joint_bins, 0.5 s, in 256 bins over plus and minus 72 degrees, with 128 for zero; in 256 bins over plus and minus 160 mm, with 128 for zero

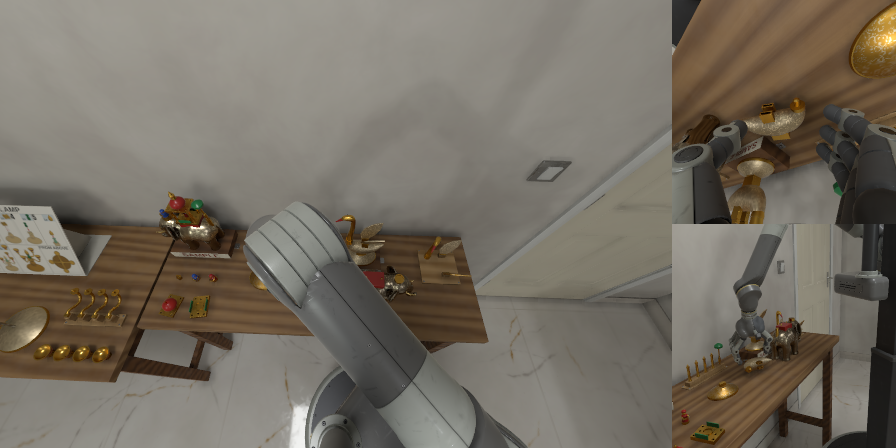R joints -90 55 -6 98 -32 37 7, 183 536 901, 28 -6 -96, 1 100 -6, 99, tips 0 -62 176, 30 60 178, 0 60 178, -30 60 178. Torso joints 920. Base. Head 43 56. Camera -8 205 1777, 41 38 -83, 68 -73 0

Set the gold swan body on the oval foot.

130 137 127 125 129 120 131 157 128 133 128 128 125 128 128 125 128 128 125 128 128 128 128 128 128 128
